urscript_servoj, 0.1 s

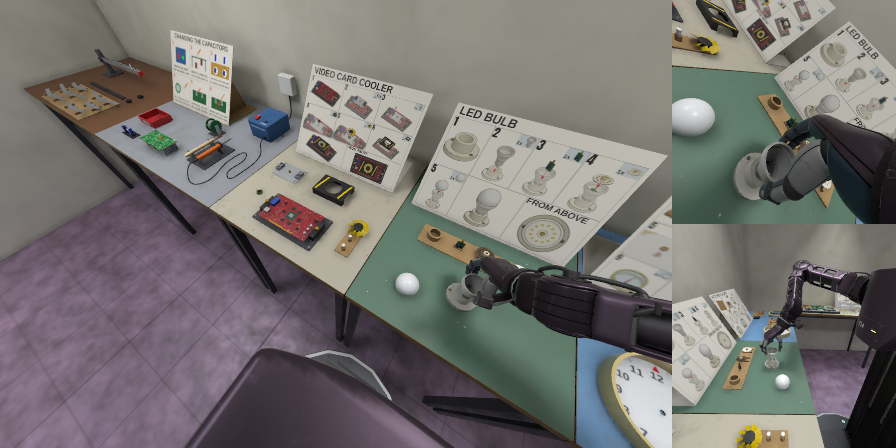R joints 111 46 -139 131 33 -46 91, 431 -117 80, -1 0 -100, 93 38 -1, 53, tips 13 6 105, 19 72 106, 5 71 105, -9 36 47, -18 35 42. Torso joints 616. Base. Camera 113 37 549, 50 32 -80, 54 -84 0
servoj([1.9458, 0.7947, -2.4221, 2.2893, 0.5803, -0.8015, 1.5801])
rq_move(88)
set_thumb([0.013, 0.006, 0.105])
set_index([0.019, 0.072, 0.106])
set_middle([0.005, 0.071, 0.105])
set_ring([-0.009, 0.036, 0.047])
set_little([-0.018, 0.035, 0.042])
set_torso([0.616])
set_base([0.000, 0.000, 0.0000])

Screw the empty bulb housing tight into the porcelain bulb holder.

servoj([2.0016, 0.8365, -2.4940, 2.1813, 0.7849, -0.4232, 1.0234])
rq_move(92)
set_index([0.019, 0.071, 0.106])
set_middle([0.005, 0.067, 0.105])
set_ring([-0.009, 0.036, 0.046])
set_base([0.000, 0.000, -0.0001])
